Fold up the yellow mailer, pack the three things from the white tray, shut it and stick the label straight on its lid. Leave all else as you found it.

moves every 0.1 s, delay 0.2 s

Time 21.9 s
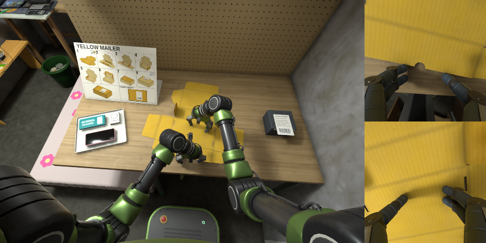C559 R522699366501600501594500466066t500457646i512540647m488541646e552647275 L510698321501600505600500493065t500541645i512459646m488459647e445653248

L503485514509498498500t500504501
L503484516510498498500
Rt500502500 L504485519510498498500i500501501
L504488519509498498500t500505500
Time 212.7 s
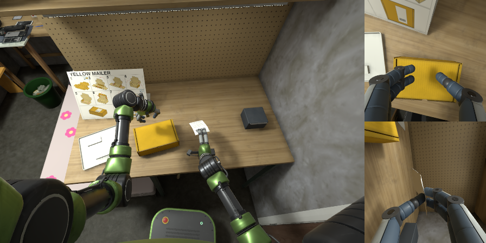C559 R518698356491512599496401511000t500493644i512505647m488505646e563652231 L456698378495598517596500529040t500529646i512472647m488472647e445649277

R423503493497498499500
R425504495497499499500
R434504498
R445505500498500500500
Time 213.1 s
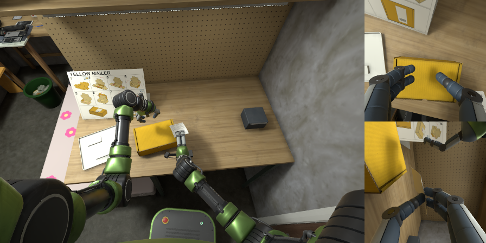C559 R491699353489515598496401514000t500493644i512505647m488505646e555653244 L456698378495598517596500529040t500529646i512472647m488472647e446649277

R461507504
R474507506499500500500
R487505505499500500500t500515492i500484492m500485492
hold
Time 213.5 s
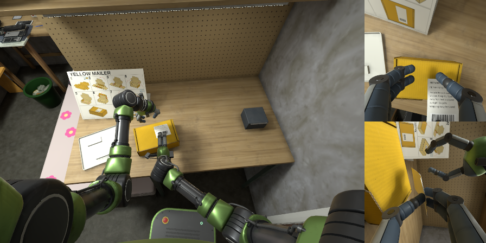C559 R475701353490516598495401516000t500493644i512505647m488505646e546652250 L456698378495598517596500529040t500529646i512472647m488472647e446649277

hold
hold
hold
hold
